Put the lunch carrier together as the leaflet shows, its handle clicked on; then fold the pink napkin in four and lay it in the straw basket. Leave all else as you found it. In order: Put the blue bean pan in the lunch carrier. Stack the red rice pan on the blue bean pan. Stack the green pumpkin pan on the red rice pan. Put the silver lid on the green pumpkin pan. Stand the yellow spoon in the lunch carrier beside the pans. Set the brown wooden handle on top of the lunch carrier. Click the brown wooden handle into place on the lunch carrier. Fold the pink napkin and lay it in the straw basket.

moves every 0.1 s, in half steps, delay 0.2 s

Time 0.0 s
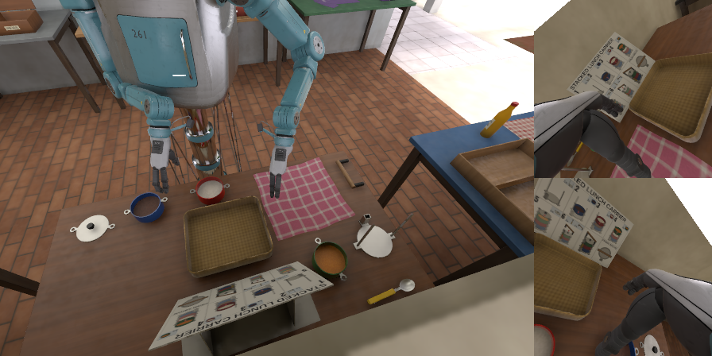C553 R427657373500600500487500401096t515488623i521606624m504606625e378617449 L515666375500600500513500599096t515512623i521394624m504394625e543594463

hold
R494486498e490500492 L500486500
R486464495e477498479 L500464500
R469444487500498500500e467496472 L500438500
R451430480500496500500e463494472 L500416500
R439422475500496500500e463492472 L500402500
R433420471500496500500e462490468 L498396500
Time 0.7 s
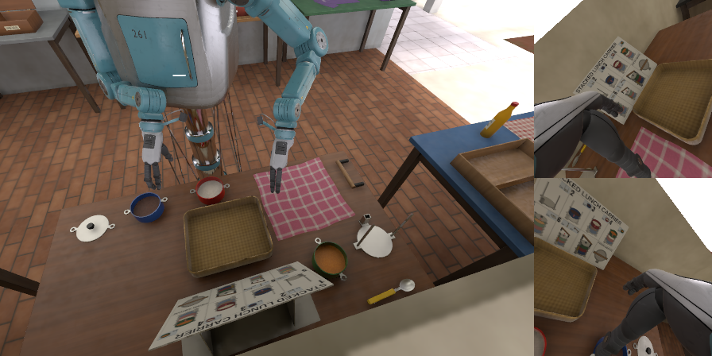C553 R423649371500600500488500401096t515488623i521606624m504606625e373617445 L516657375500600500513500599096t515512623i521394624m504394625e545591464

R426422470502494500500e446484455 L498398500
R424424470502494500500e421470438 L500402500
R424426470500496502500e419462440 L500418498
R424426470500496502500e438464453 L500440500
R424426470500496500500 L500466500
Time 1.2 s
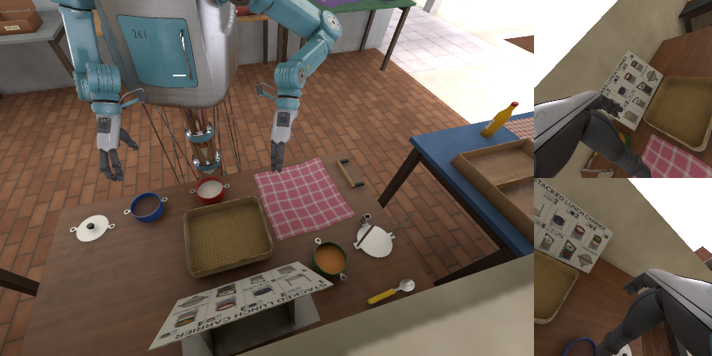C553 R404628364500600500493500400096t515488623i521606624m504606625e359613435 L516630375500600500513500599096t515512623i521394624m504394625e553580463

R424426470500494500500
R422428468500494500500 L500498500
R422428468500496500500 L500500500
R424430470500496500500
R427432472500496502500
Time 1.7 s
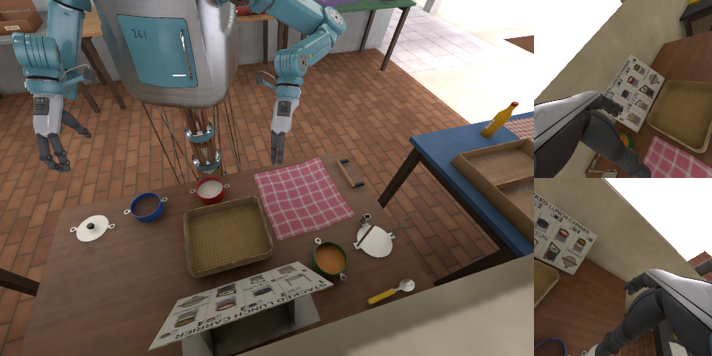C553 R383608355500600500498500400096t515488623i521606624m504606625e345604424 L515624375500600500513500599096t515512623i521394624m504394625e555577462

R431434471500496502500
R433434471500496500500
R433436473500496500500e455446478
R437440475500496500500e435432485
R445448479500496500500e441436491
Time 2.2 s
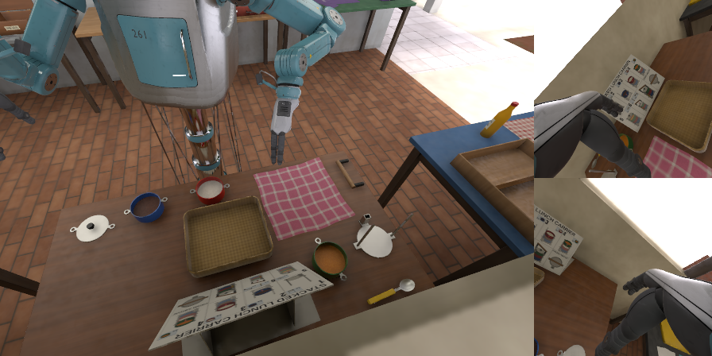C553 R365590348500600500502500400096t515488623i521606624m504606625e336593416 L515624375500600500513500599096t515512623i521394624m504394625e555577462

R457460484
R473476489500498500500
R490490494
hold
hold
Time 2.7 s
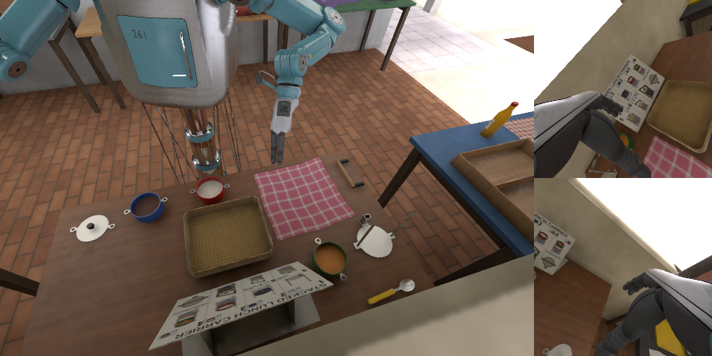C553 R353580343500600500505500400096t515488623i521606624m504606625e325580414 L515624375500600500513500599096t515512623i521394624m504394625e555577462

hold
B496499496
B487495487
R500500504 B475490476
B463487464
B454484455
